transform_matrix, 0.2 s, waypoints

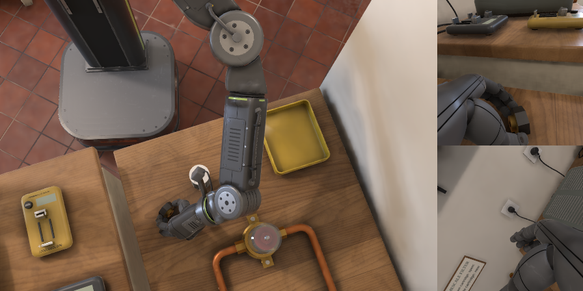R 495 12 444, 39 92 -3, 86 -38 -35, 81, tips 13 -10 103, 18 89 104, 3 90 105, -11 90 102, -24 88 86. L 562 260 26, -37 -43 -82, -77 64 1, 29, tips 12 -17 104, 20 -60 105, 5 -59 105, -9 -36 47, -18 -35 43. Base. Camera 656 367 960, -25 1 -97, 4 100 0
right matrix: 0.335 0.856 0.395 0.495 -0.117 -0.378 0.918 0.012 0.935 -0.354 -0.026 0.444; gripper: 0.081; thumb: 0.013 -0.010 0.103; index: 0.018 0.089 0.104; middle: 0.003 0.090 0.105; ring: -0.011 0.090 0.102; little: -0.024 0.088 0.086
left matrix: -0.526 -0.768 -0.367 0.562 -0.635 0.641 -0.431 0.260 0.566 0.006 -0.825 0.026; gripper: 0.029; thumb: 0.012 -0.017 0.104; index: 0.020 -0.060 0.105; middle: 0.005 -0.059 0.105; ring: -0.009 -0.036 0.047; little: -0.018 -0.035 0.043
base: 0.000 0.000 0.000

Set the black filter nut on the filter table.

right matrix: 0.334 0.856 0.395 0.495 -0.118 -0.378 0.918 0.012 0.935 -0.353 -0.025 0.444
left matrix: -0.526 -0.767 -0.367 0.561 -0.635 0.641 -0.431 0.261 0.566 0.007 -0.824 0.026; gripper: 0.015; thumb: 0.012 -0.019 0.104
